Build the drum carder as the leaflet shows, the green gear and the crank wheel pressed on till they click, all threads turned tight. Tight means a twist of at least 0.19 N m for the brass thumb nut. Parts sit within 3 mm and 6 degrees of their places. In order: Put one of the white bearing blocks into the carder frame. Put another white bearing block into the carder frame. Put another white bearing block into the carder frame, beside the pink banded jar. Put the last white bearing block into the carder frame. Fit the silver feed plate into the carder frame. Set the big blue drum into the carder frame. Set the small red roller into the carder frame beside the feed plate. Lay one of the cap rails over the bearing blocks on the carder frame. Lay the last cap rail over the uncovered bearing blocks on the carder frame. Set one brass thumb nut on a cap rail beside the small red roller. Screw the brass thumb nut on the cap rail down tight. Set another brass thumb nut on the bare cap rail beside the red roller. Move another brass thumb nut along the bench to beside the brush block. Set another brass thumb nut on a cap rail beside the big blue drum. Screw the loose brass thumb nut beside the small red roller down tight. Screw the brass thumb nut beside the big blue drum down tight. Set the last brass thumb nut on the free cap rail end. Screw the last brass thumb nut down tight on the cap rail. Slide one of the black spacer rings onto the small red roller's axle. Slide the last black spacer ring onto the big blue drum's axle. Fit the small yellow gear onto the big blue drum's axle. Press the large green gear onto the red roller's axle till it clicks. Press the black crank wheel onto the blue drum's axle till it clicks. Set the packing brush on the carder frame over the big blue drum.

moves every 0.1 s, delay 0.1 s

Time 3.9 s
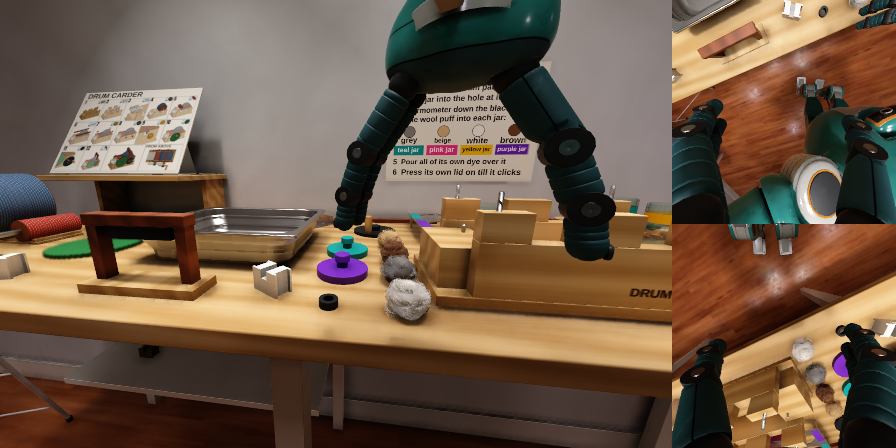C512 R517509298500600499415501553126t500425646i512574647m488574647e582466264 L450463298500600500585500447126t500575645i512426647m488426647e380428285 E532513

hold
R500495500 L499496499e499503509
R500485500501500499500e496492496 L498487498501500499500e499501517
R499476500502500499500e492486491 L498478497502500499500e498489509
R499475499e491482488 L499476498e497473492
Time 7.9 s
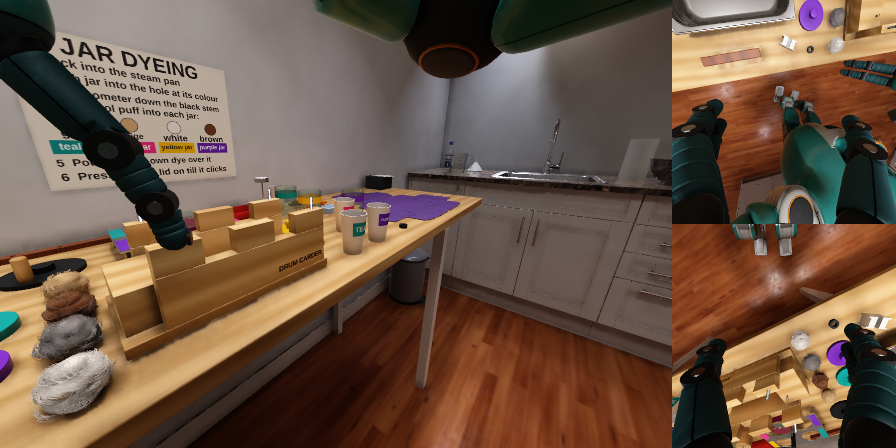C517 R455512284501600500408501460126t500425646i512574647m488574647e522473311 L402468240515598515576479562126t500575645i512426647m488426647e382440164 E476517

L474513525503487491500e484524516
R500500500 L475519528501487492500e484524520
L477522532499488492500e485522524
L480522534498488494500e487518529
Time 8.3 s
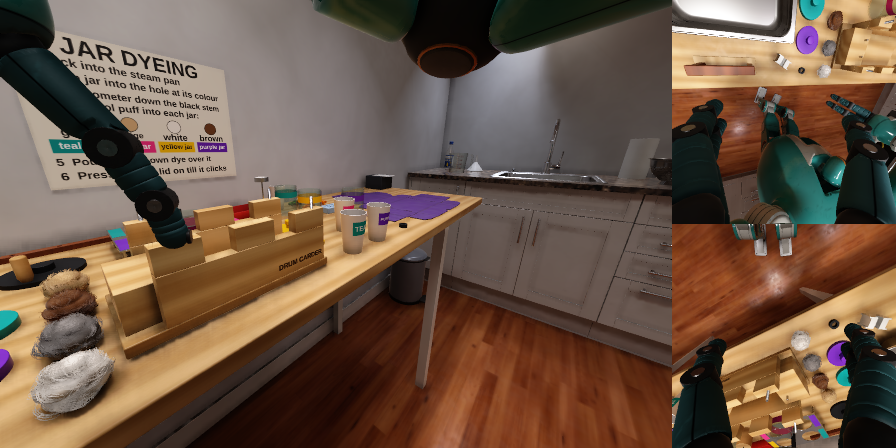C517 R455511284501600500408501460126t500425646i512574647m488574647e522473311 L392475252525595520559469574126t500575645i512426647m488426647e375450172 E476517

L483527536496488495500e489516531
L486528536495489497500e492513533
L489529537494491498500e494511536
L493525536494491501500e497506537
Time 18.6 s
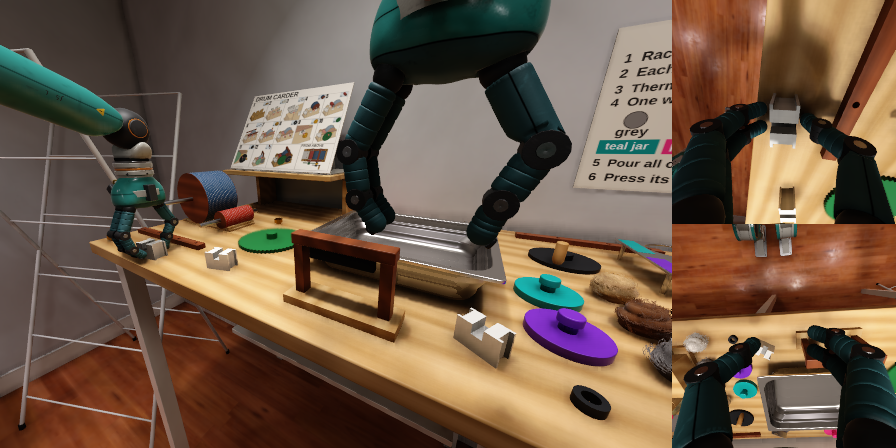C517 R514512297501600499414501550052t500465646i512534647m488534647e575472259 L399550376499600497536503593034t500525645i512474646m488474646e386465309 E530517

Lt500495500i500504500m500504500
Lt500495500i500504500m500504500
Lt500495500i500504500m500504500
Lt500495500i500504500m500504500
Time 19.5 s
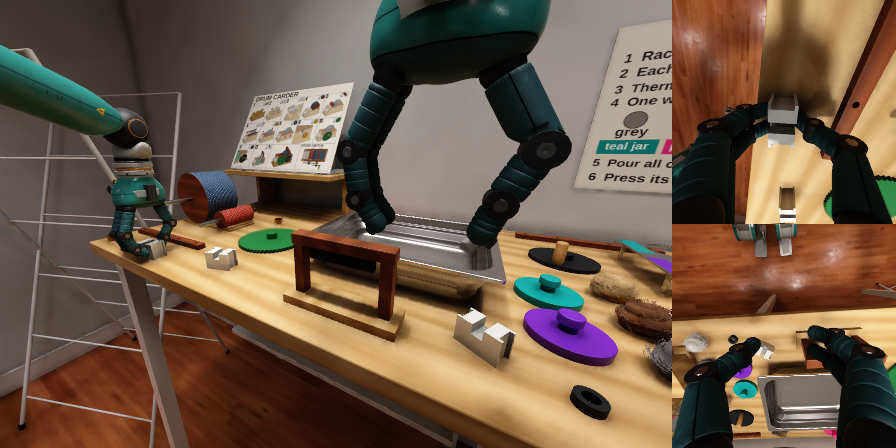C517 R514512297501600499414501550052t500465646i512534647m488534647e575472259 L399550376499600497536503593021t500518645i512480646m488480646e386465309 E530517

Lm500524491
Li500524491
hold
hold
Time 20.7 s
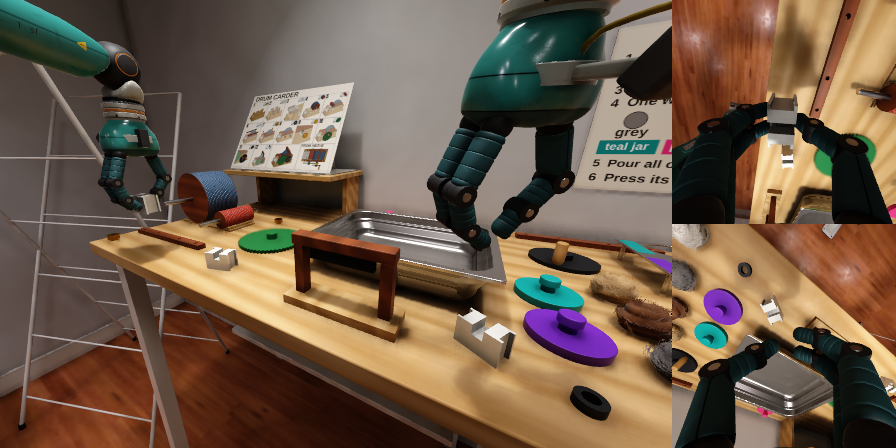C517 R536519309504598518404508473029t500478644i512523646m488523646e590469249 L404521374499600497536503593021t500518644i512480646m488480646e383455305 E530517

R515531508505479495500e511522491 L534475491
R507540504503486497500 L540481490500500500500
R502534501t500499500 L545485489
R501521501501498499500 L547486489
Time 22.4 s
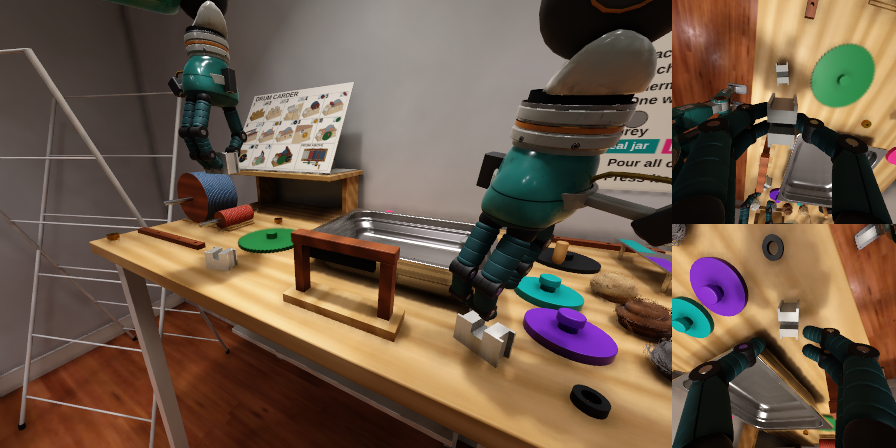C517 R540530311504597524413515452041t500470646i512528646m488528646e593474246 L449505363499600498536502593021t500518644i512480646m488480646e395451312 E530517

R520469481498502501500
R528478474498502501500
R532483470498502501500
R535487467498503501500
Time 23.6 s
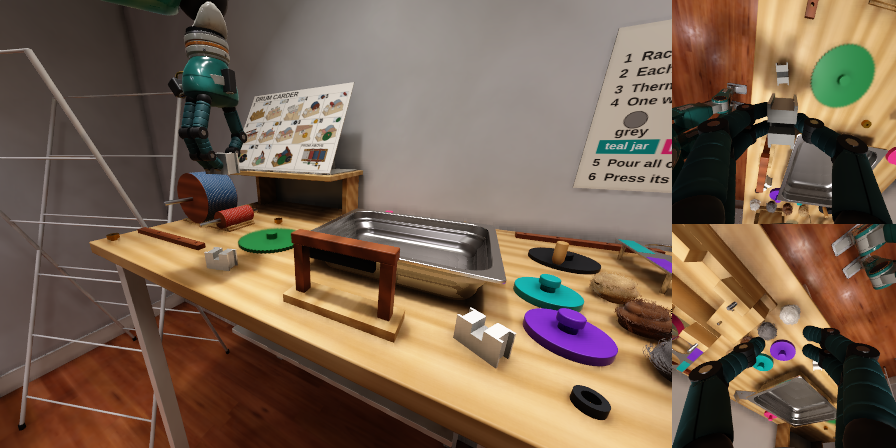C517 R582509270503599516408509462041t500470646i512528646m488528646e619462195 L449505363499600498536502593021t500518644i512480646m488480646e395451313 E530517

R540492463498503501500
R539492463498503500500
R537493465498503500500
R523495479
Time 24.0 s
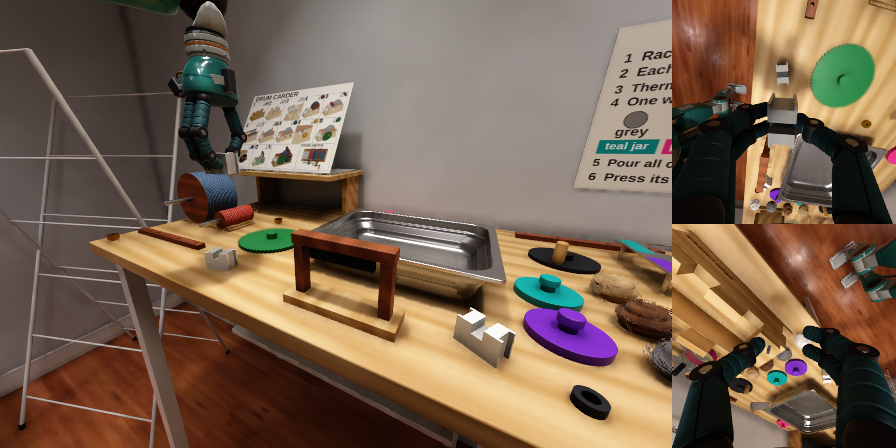C517 R601505252502599513406506466041t500470646i512528646m488528646e617456172 L449505363499600498536502593021t500518644i512480646m488480646e395451313 E530517

R508498493
hold
Lt500473487
hold
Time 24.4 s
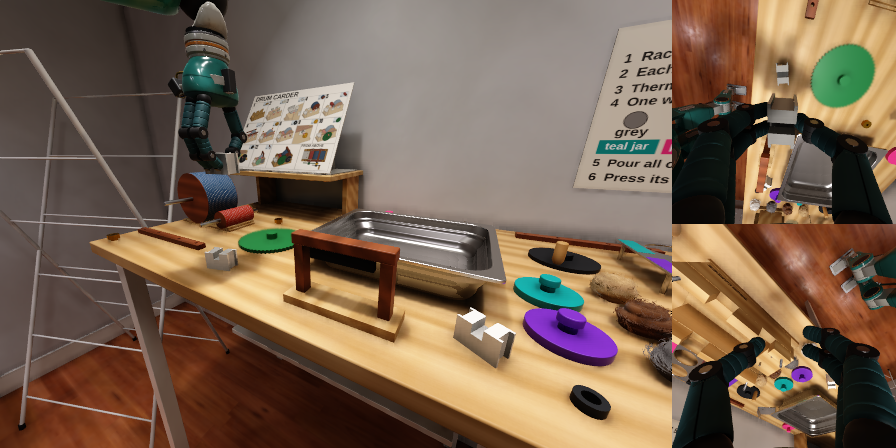C517 R603505250502599512406506466041t500470646i512528646m488528646e616455170 L449505363499600498536502593021t500518644i512480646m488480646e395451312 E530517

B501497500
B502492500
B504486500
B506481499
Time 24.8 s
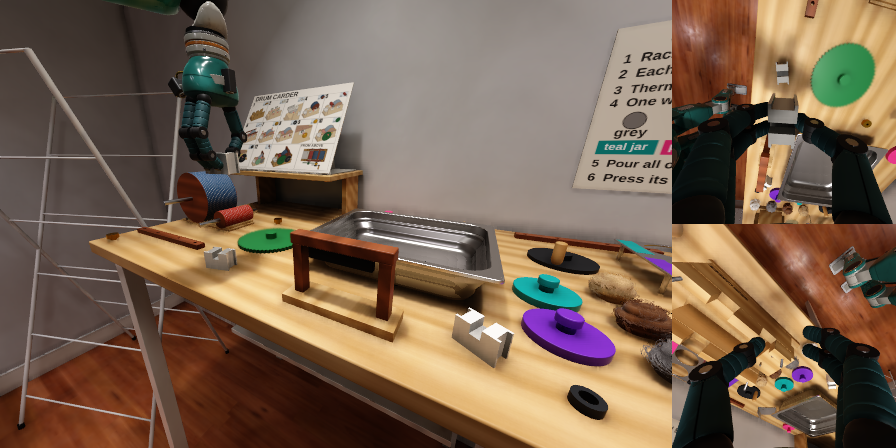C517 R603505250502599512406506466041t500470646i512528646m488528646e618455170 L449505363499600498536502593021t500518645i512480646m488480646e397451312 E530517

B507476499
B508472499
B509469500
B510466500
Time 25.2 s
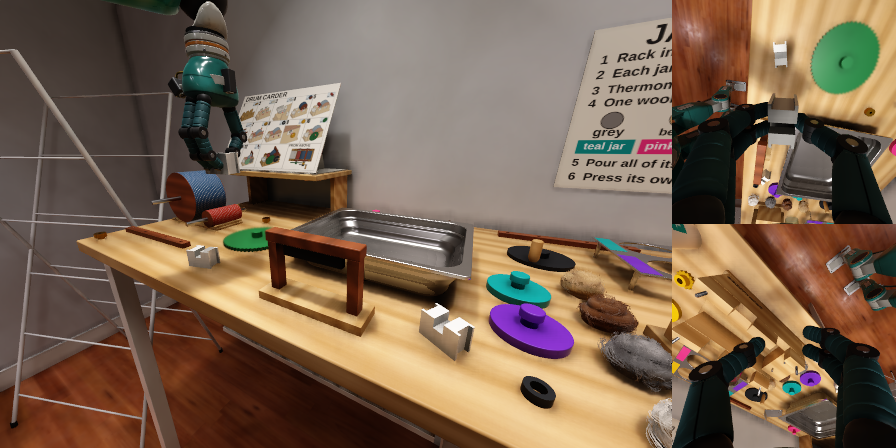C517 R603505250502599512406506466041t500470646i512528646m488528646e618455170 L449505363499600498536502593021t500518645i512480646m488480646e397451312 E530517

B510464499
B510464499
B510464499
B510465499
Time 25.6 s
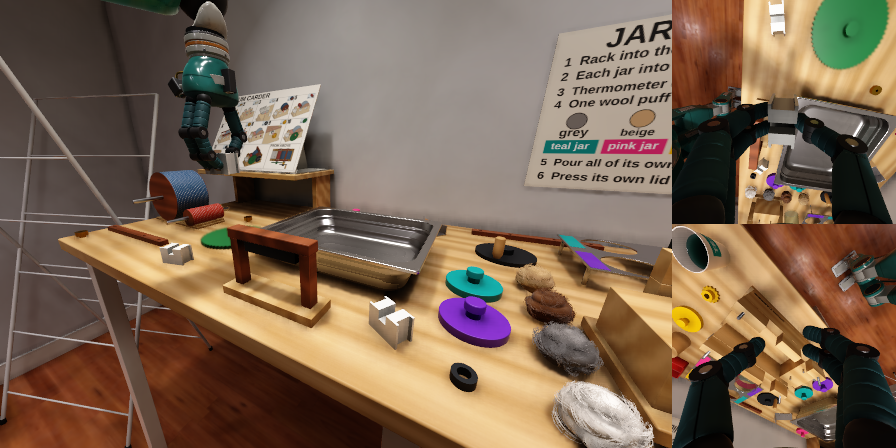C517 R603505250502599512406506466041t500470646i512528646m488528646e616455170 L449505363499600498536502593021t500518645i512480646m488480646e395451313 E530517

B510467499
B509470500
B508473500
B506477500
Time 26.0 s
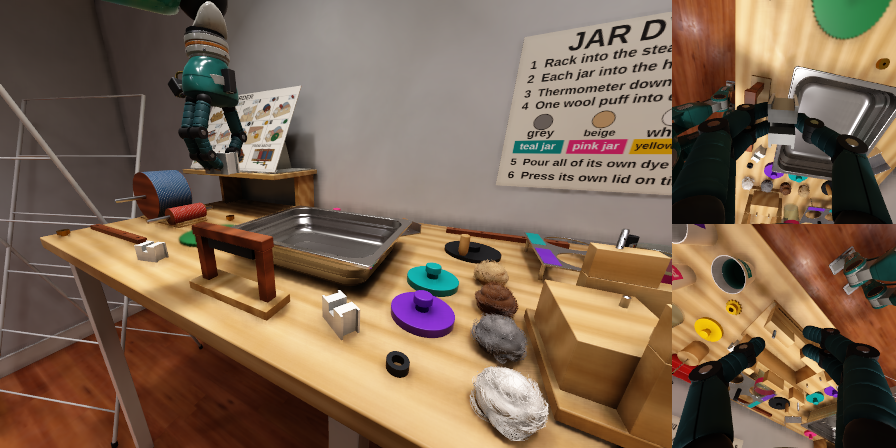C517 R603505250502599512406506466041t500470646i512528646m488528646e617455170 L449505363499600498536502593021t500518645i512480646m488480646e396451312 E530517

B505482499
B504488499
B502493500
hold
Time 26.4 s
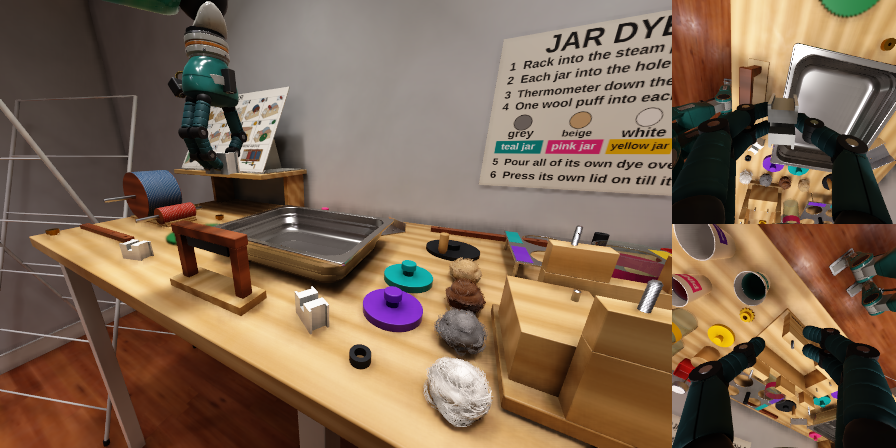C517 R603505250502599512406506466041t500470646i512528646m488528646e616455170 L449505363499600499536502593021t500518645i512480646m488480646e395451313 E530517

hold
L499500499
hold
hold
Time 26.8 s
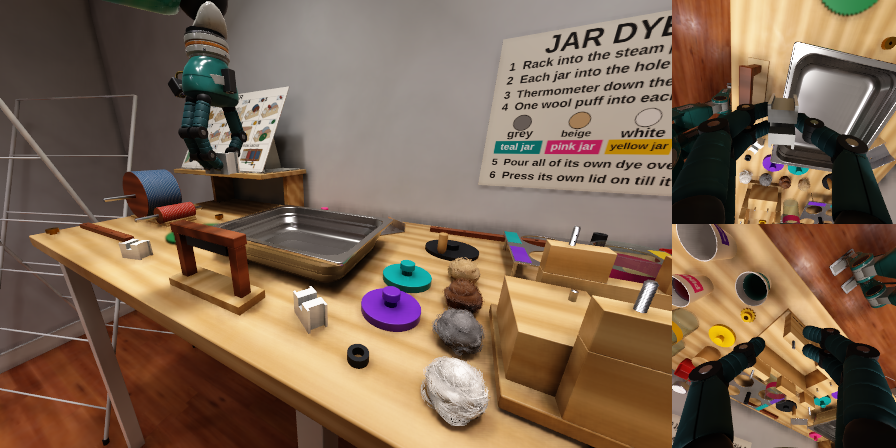C517 R603505250502599512406506466041t500470646i512528646m488528646e616455170 L449505363499600498536502593021t500518645i512480646m488480646e396451313 E530517

hold
hold
E499500
E485500
E458500
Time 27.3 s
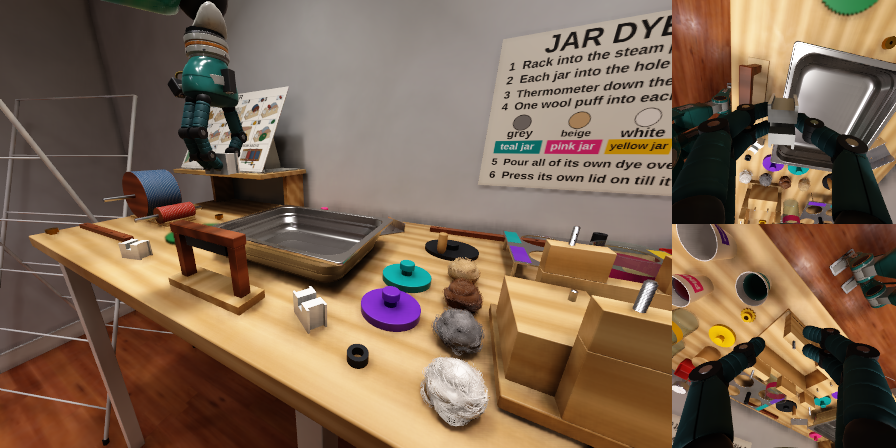C517 R603505251502599512406506466041t500470646i512528646m488528646e617455171 L448505363499600498536502593021t500518645i512480646m488480646e395451312 E530517

E423500
E393500
E376500
E374500
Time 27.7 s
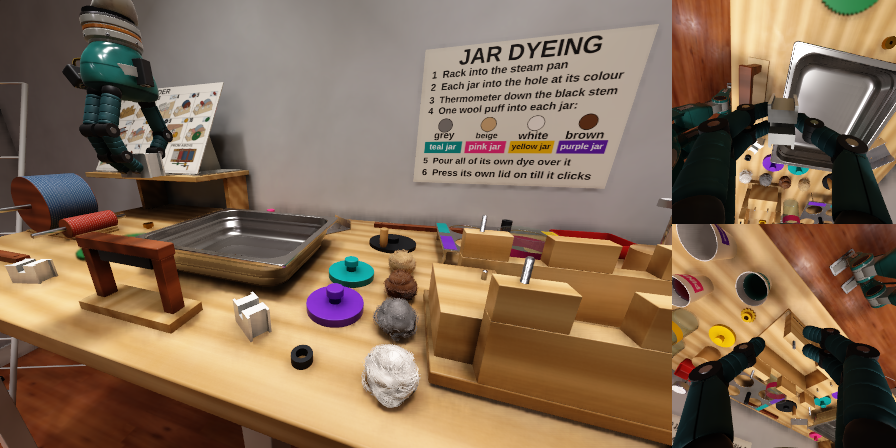C517 R588505290497599512427506432041t500470646i512528646m488528646e631455222 L402505334500600498497502600021t500518645i512480646m488480646e372451266 E507517

E388500
E417500
hold
hold
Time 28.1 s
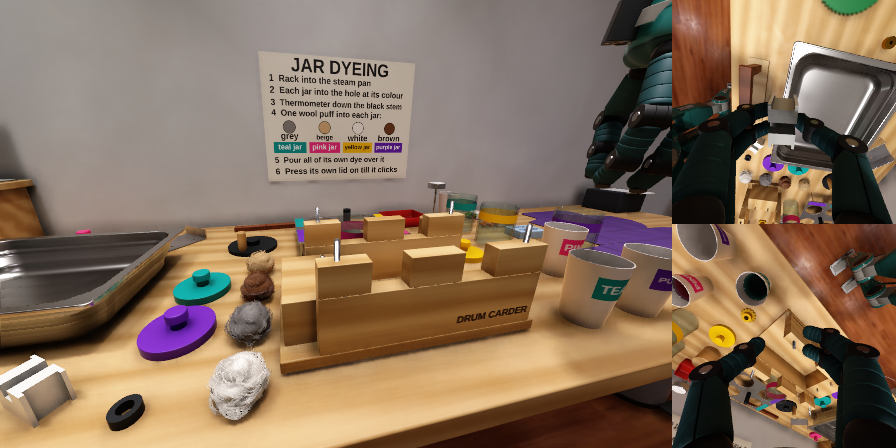C517 R559505320493599510457506410041t500470646i512528646m488528646e626455273 L371505291501600498459502591021t500518645i512480646m488480646e369451217 E485517

hold
hold
hold
hold
hold
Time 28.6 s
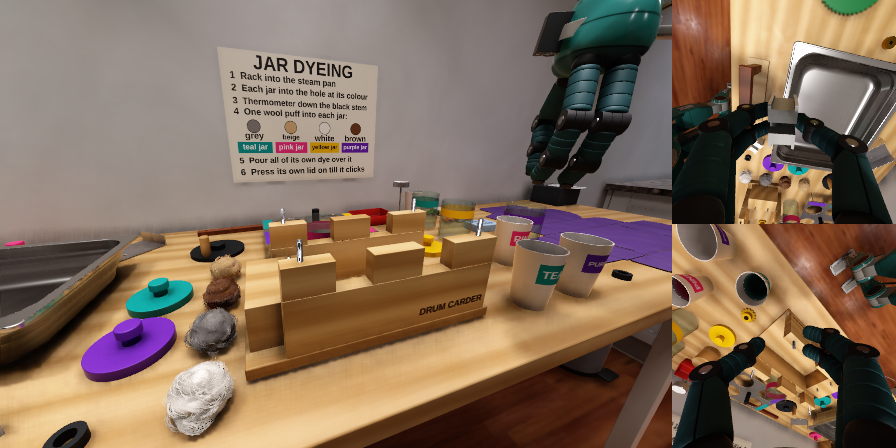C517 R556505323492599510461506408041t500470646i512528646m488528646e624455279 L368505285501600498455502589021t500518645i512480646m488480646e370451211 E482517

L522501504500501500500
L544502509
L554501511500501500500
L554501511500502500500
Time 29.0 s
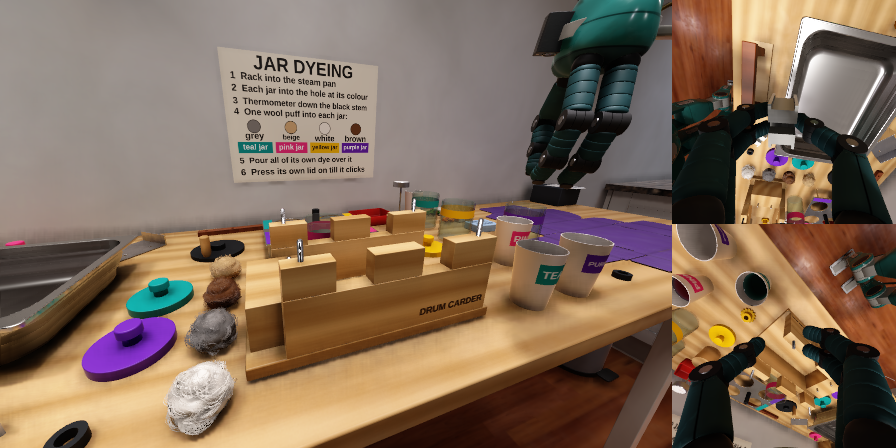C517 R556505323493599510461506408041t500470646i512528646m488528646e624455279 L383505288500600498456502590021t500518645i512480646m488480646e370451215 E482517

L553501511
L552502511499502500500
L552502511e511497528
L553502511500501499500e513496529
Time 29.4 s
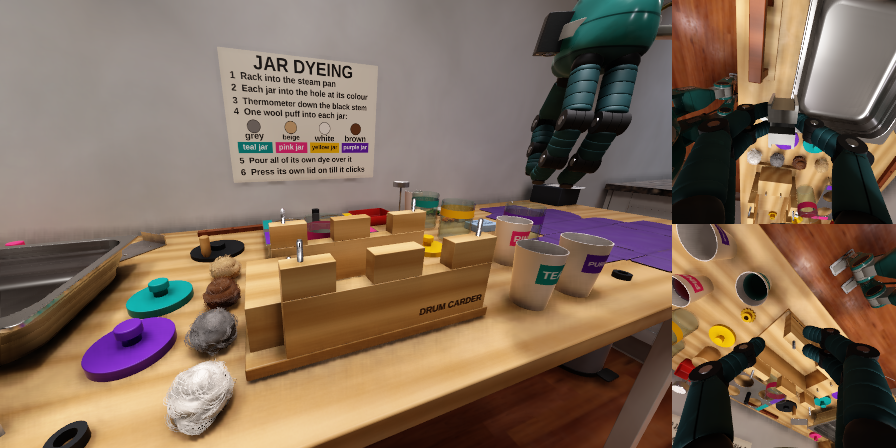C517 R555505323493599510461506408041t500470646i512528646m488528646e624455279 L406506292500600498459502591021t500518645i512480646m488480646e374451226 E482517

L553501510500502499500
L552503510
L552501511500502500500
L552501511
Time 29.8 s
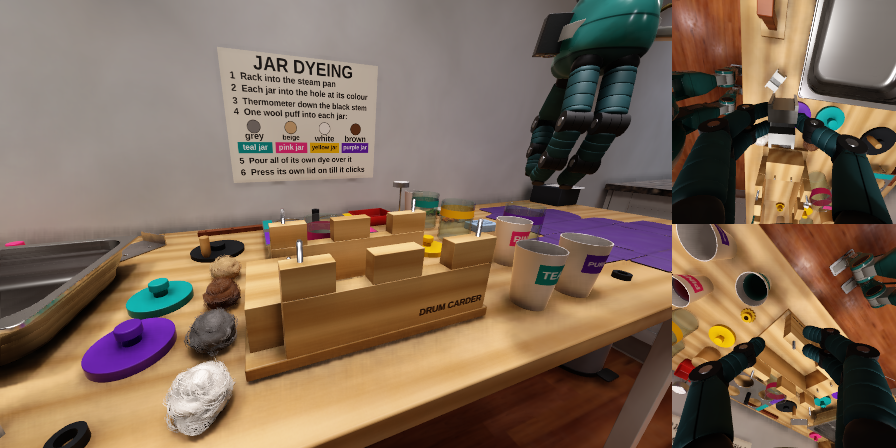C517 R556505323493599510461506408041t500470646i512528646m488528646e624455279 L432507298500600498462502592021t500518645i512480646m488480646e382450240 E482517

L552502510500501499500
L553502511500502499500
L553502511
L553501511500502500500e535496531
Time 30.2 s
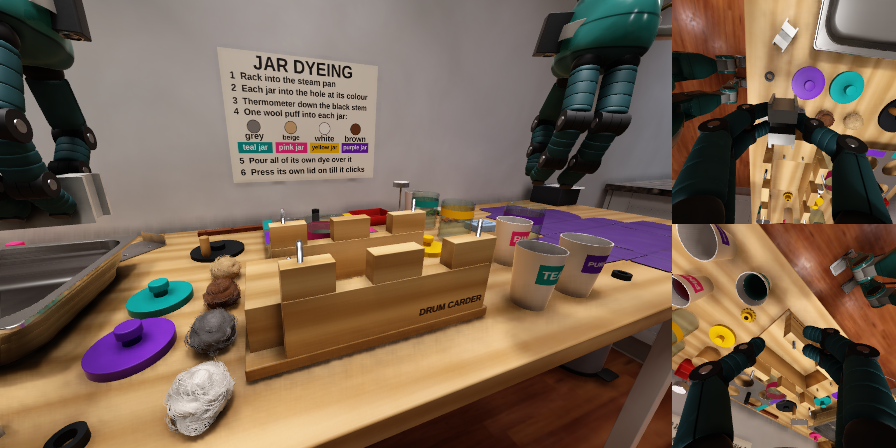C517 R556505323493599510461506408041t500470646i512528646m488528646e624455279 L452508302501600497463503593021t500518645i512480646m488480646e394451255 E482517

L552501511
L552502510500501500500
L553502510500502499500
L553502511
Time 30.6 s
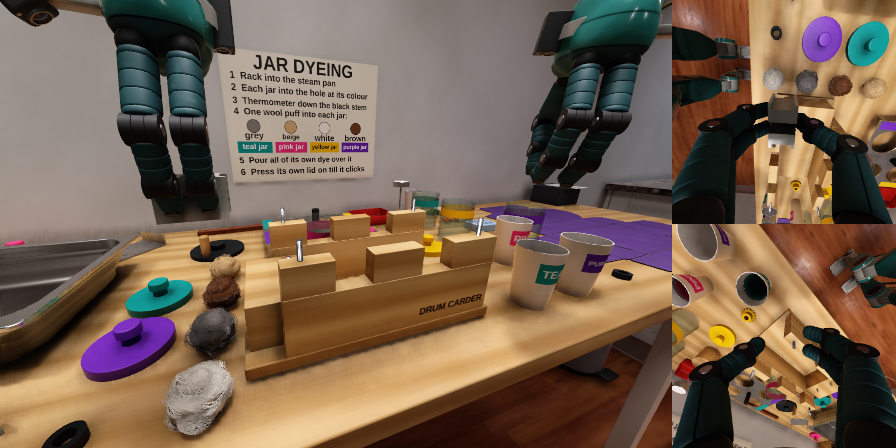C517 R556505323493599510461506408041t500470646i512528646m488528646e624455279 L475508306501600497466503594021t500518645i512480646m488480646e412450267 E482517

L551503511500501499500
L549505510501502500500
L542512508
L534518507500501500500
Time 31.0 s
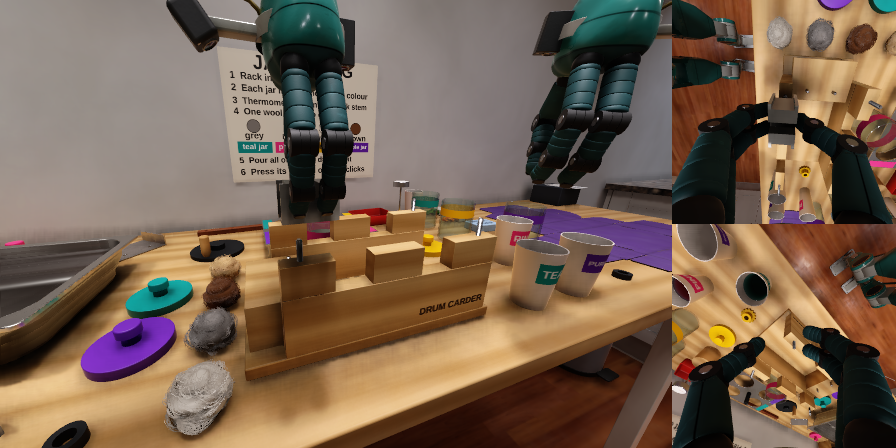C517 R556505323493599510461506408041t500470646i512528646m488528646e624455279 L496511310501600497468503595021t500518645i512480646m488480646e431451274 E482517

L518520504i500524489
L505517502
L500510500501500499500
L500504500
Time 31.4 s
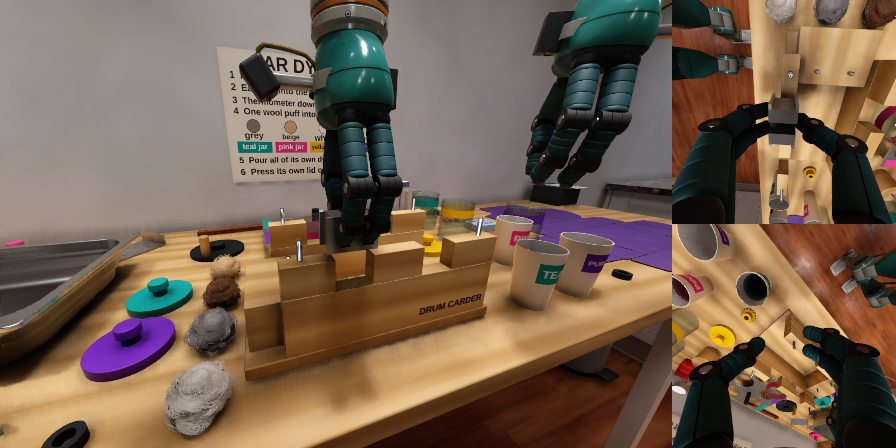C517 R555505323493599510461506408041t500470646i512528646m488528646e624455279 L501518311501600497468503595021t500518645i512480646m488480646e435455276 E482517

L499501500
hold
hold
L500500500
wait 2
L501500502
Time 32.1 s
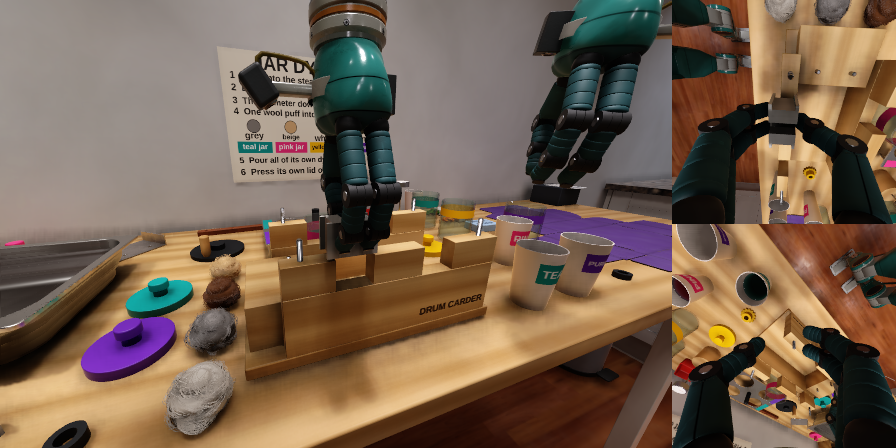C517 R556505323492599510461506408041t500470646i512528646m488528646e624455279 L500519311501600497468503595021t500518645i512481646m488480646e435456276 E482517

L502501503
L503501504501500499500
L503501504
hold
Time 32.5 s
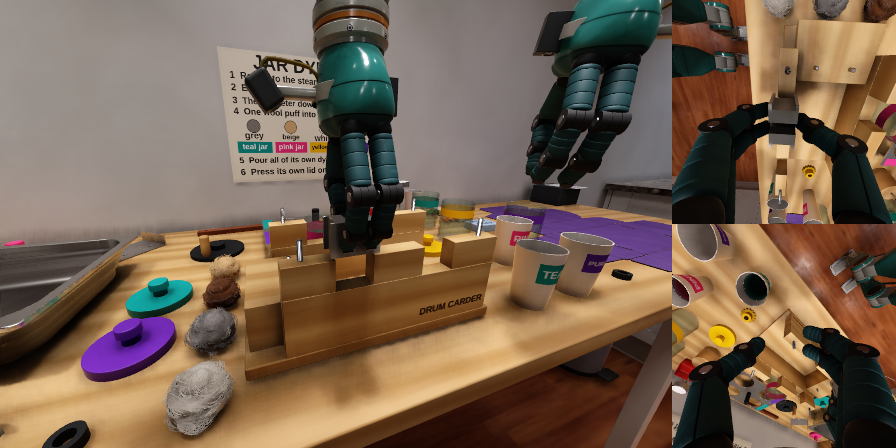C517 R556505323492599510461506408041t500470646i512528646m488528646e624455279 L501519313502600498468502595021t500518645i512481646m488480646e436456276 E482517

hold
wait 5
L500502500
L500505500
L500506500
